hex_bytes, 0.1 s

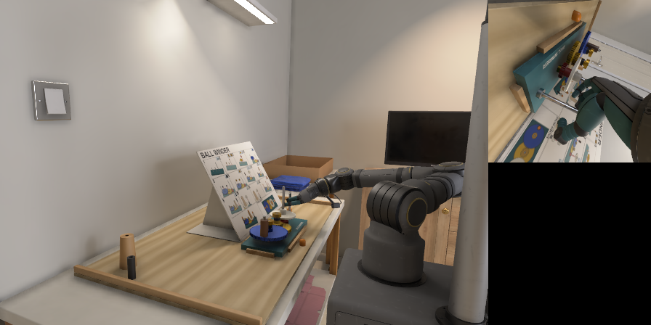R 153 309 1074, -75 44 49, -56 -4 -83, 31, tips 13 10 91, 13 69 92, 5 36 62. Base. Camera 391, 0 15 99, 100 -1 0

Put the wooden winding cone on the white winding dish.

8068027D98008008009E7800800800800800800800800800800800800
